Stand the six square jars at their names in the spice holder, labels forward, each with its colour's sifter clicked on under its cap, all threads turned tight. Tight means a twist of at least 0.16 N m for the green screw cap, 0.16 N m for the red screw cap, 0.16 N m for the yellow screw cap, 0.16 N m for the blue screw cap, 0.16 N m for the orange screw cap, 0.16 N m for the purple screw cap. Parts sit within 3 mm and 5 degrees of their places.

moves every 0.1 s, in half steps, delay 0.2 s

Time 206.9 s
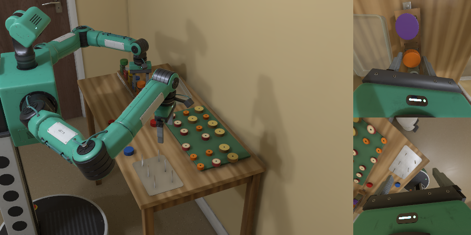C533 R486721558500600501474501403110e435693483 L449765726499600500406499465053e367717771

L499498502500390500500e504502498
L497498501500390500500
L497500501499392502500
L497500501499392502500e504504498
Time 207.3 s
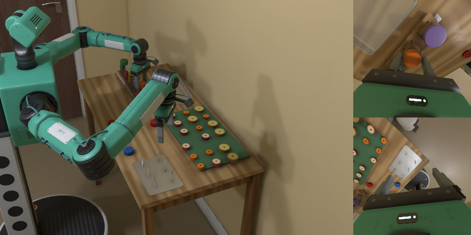C533 R486721558500600501474501403110e435692483 L449765726500600499463499407053e367718771

L498498499502390501500
L498498499502390501500
L498498499500392500500e503498499
L499498502500398500500
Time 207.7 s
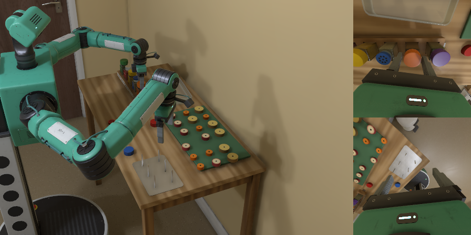C533 R486721558500600501474501403110e435692483 L448766726499600500544500410053e367719770

L499498502500408500478
L497500501500440500500
L497498501500484500500
L498498499500540500500
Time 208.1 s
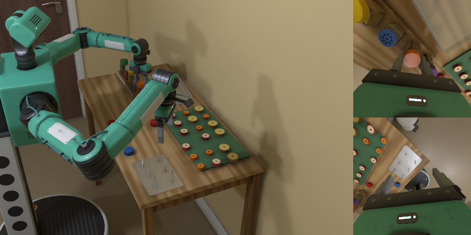C533 R486721558500600501474501403110e435693483 L449765726500600500589500455044e367719770

L498498499500586500500
L497498501498606499500e503492499
L496498499498610499500
L497498498498608499500
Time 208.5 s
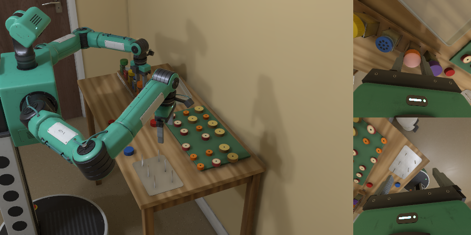C533 R486722558500600501474501403110e435693483 L449766726500600500555500416044e367718771

L497498498500608500500
L498498499500610500500
L498498499498610499500e503492499
L497498498497608501500
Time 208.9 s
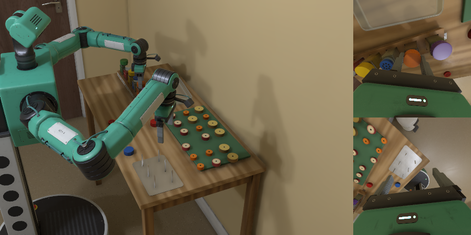C533 R486721558500600501474501403110e435693483 L449766726500600500475500403044e367718771

L497498498497608501500
L497498498499610502500
L497498498499610502500
L497498498499608502500e503496499
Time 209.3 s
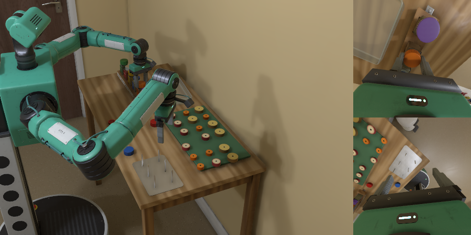C533 R486721558500600501474501403110e435693483 L449766726500600500411500454044e367717771

L496496499497608501500
L494496498497608501500
L494498498499608502500
L496498499501610503500e506492499
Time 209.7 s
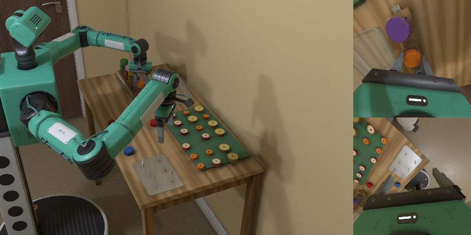C533 R486721558500600501474501403110e435693483 L449766726501600500406501534044e367717771

L496498499501610503500
L496498499499608502500
L494498498499602502500
L494496498499564502500
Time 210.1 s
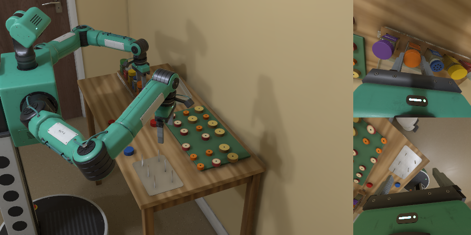C533 R486722558500600501474501403110e435693483 L449766726500600500462500592044e367716771

L497496498500528500500
hold
hold
hold
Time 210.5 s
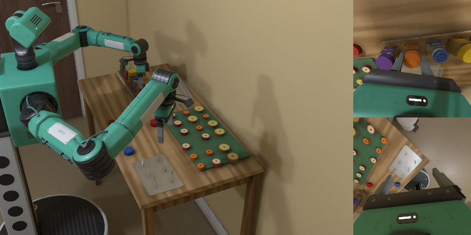C533 R486721558500600501474501403110e435693483 L448766726499600500488500599043e367717771

hold
L498496499500506500515
hold
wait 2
L499500502
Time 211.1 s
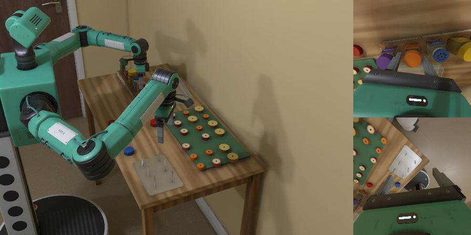C533 R486721558500600501474501403110e435693483 L448765726499600500490500599058e367716771

hold
hold
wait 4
L496498502
hold
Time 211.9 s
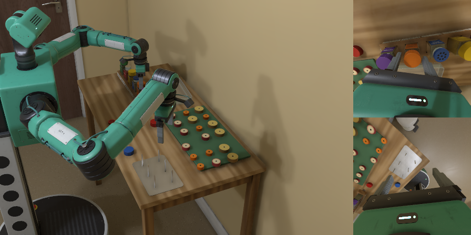C533 R486721558500600501474501403110e435693483 L449765726499600500490500600058e367716771

hold
hold
L498478499
L499456494500498500504
L496448463500494500500e523476492
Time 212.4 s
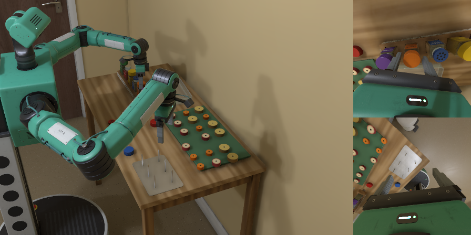C533 R486721558500600501474501403110e435693483 L448764726499600500490500600058e367716771

L493454425500490500500
L491472397500486500500
L490490381500484500500
L489498376500484500500e571500461
